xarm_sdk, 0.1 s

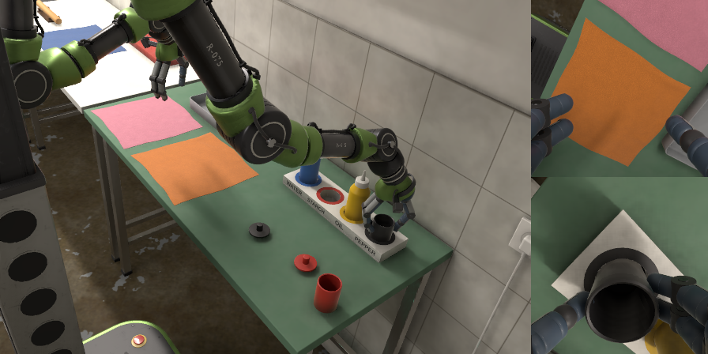R 632 -310 61, -1 0 -100, -77 64 1, 43, tips 0 -30 145, 12 31 146, -12 31 147. L 393 300 222, 0 0 -100, 91 42 0, 77, tips 0 48 146, 12 -47 147, -12 -47 147. Base. Camera -190 -802 845, 53 61 -59, 79 -61 8
right.set_servo_cartesian([631.6, -310.0, 61.1, 179.7, -0.5, -129.7])
right.set_gripper_position(293)
right.move_thumb(0.0, -30.0, 144.8)
right.move_index(11.5, 30.6, 146.3)
right.move_middle(-11.5, 30.6, 146.6)
left.set_servo_cartesian([393.2, 299.9, 221.8, -179.8, 0.1, 114.9])
left.set_gripper_position(522)
left.move_thumb(0.0, 48.0, 145.8)
left.move_index(11.5, -46.6, 146.9)
left.move_middle(-11.5, -46.6, 146.9)
base.move(0.0, 0.0, 0.0)

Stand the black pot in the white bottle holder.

right.set_servo_cartesian([630.8, -310.4, 59.8, 179.7, -0.5, -129.7])
right.set_gripper_position(204)
right.move_thumb(0.0, -26.0, 143.8)
right.move_index(11.5, 27.5, 145.3)
right.move_middle(-11.5, 27.5, 145.5)
left.set_servo_cartesian([393.0, 299.9, 221.8, -179.9, 0.1, 115.0])
left.set_gripper_position(525)
left.move_thumb(0.0, 48.3, 145.8)
left.move_index(11.5, -47.0, 146.9)
left.move_middle(-11.5, -47.0, 146.9)
base.move(-0.1, -0.2, 0.0)
